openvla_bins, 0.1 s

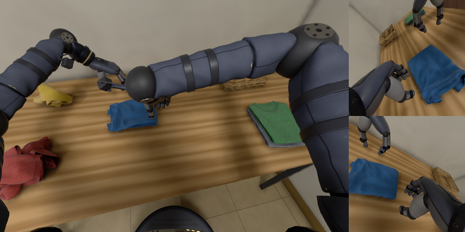R -72 -20 507, -4 64 77, 14 -76 64, 39, tips 15 20 124, 21 74 125, 4 74 125, -13 74 122, -28 76 109. L -256 -121 611, -1 66 75, -97 17 -16, 38, tips 15 -20 125, 21 -74 126, 4 -73 126, -13 -74 122, -28 -76 110. Base. Head 0 50. Camera 498, 0 -64 -77

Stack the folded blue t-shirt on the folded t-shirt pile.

128 128 130 126 135 137 105 128 128 128 128 128 128 128 128 128 128 128 128 128 128 128 135 127 129 128 129 130 103 128 128 128 128 128 128 128 128 128 128 128 128 128 128 128 128 128 128 128 128
